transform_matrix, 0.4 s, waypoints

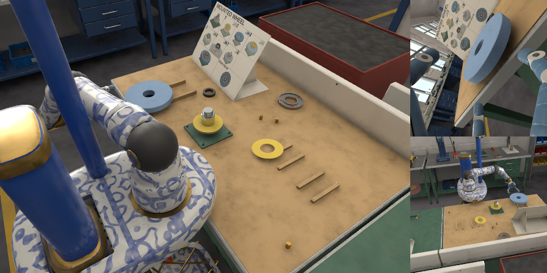R 99 536 57, 100 0 -9, -9 0 -100, 120, tips 0 -68 146, 59 34 147, -59 34 147. Base. Camera -72 -432 759, 38 61 -70, 85 -53 0
matrix: 0.003 -0.088 0.996 0.099 -1.000 -0.003 0.003 0.536 0.003 -0.996 -0.088 0.057; gripper: 0.120; thumb: 0.000 -0.068 0.146; index: 0.059 0.034 0.147; middle: -0.059 0.034 0.147
base: 0.000 0.000 0.000

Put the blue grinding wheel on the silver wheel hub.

matrix: 0.004 -0.086 0.996 0.139 -1.000 -0.004 0.003 0.539 0.004 -0.996 -0.086 0.043; gripper: 0.111; thumb: 0.000 -0.061 0.146; index: 0.054 0.031 0.147; middle: -0.054 0.031 0.147
